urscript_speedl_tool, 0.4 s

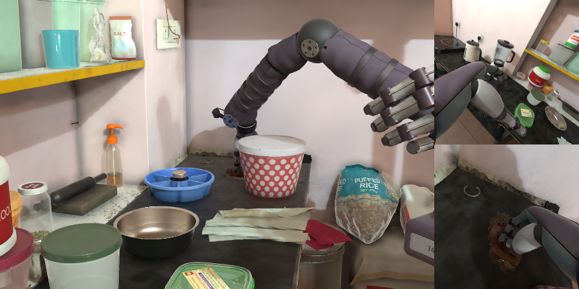R 59 424 1454, -23 97 -9, 38 17 91, 0, tips 13 51 135, 22 47 141, 2 43 139, -12 42 136, -28 45 121. L 205 75 482, -55 54 64, 77 4 63, 114, tips 15 24 137, 21 -109 141, 4 -109 141, -13 -110 136, -28 -111 118. Camera 439, 0 23 97, 100 0 0

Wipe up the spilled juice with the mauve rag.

speedl(in_tool([-0.049, 0.062, -0.020, 0.00, 0.00, 0.00]), a=5) # right
rq_move(255) # right
set_thumb([0.000, 0.000, 0.000]) # right
set_index([0.000, 0.000, 0.000]) # right
set_middle([0.000, -0.004, 0.001]) # right
set_ring([0.000, 0.000, 0.000]) # right
set_little([0.000, 0.000, 0.000]) # right
speedl(in_tool([0.000, 0.000, 0.000, 0.00, 0.00, 0.00]), a=5) # left
rq_move(0) # left
set_thumb([0.000, 0.000, 0.000]) # left
set_index([0.000, 0.000, 0.000]) # left
set_middle([0.000, 0.000, 0.000]) # left
set_ring([0.000, 0.000, 0.000]) # left
set_little([0.000, 0.000, 0.000]) # left
